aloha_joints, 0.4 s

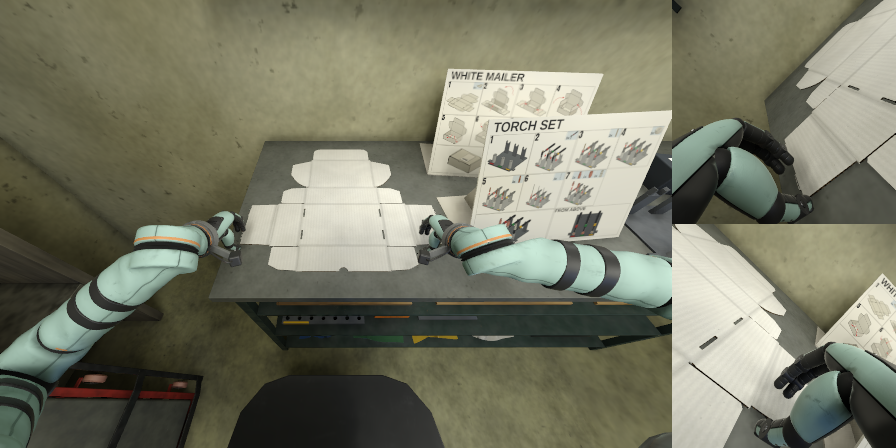R joints 50 72 -57 135 50 -90 113, 459 -217 39, 18 5 -98, 98 -9 18, 34, tips 13 16 104, 18 63 106, 4 62 105. L joints 24 51 -20 138 54 -104 89, 452 227 60, 21 -5 -98, -98 -5 -21, 33, tips 13 -17 104, 18 -62 105, 4 -62 105. Torso joints 229. Base. Head 0 43. Camera 148 0 487, 63 0 -78, 0 -100 0
[0.419, 0.895, -0.351, 2.401, 0.945, -1.823, 1.547, 0.41, 0.013, -0.017, 0.104, 0.018, -0.062, 0.105, 0.004, -0.062, 0.105, 0.868, 1.257, -0.988, 2.364, 0.881, -1.563, 1.980, 0.42, 0.013, 0.016, 0.104, 0.018, 0.063, 0.106, 0.004, 0.062, 0.105, 0.229, 0.000, 0.000, 0.000, 0.000, 0.750]

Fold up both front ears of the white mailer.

[0.488, 0.749, -0.502, 2.321, 0.851, -1.915, 1.636, 0.42, 0.013, -0.016, 0.104, 0.018, -0.063, 0.106, 0.004, -0.062, 0.105, 0.829, 1.229, -1.006, 2.340, 0.809, -1.540, 1.978, 0.42, 0.013, 0.016, 0.104, 0.018, 0.063, 0.106, 0.004, 0.062, 0.105, 0.229, 0.000, 0.000, 0.000, -0.001, 0.750]
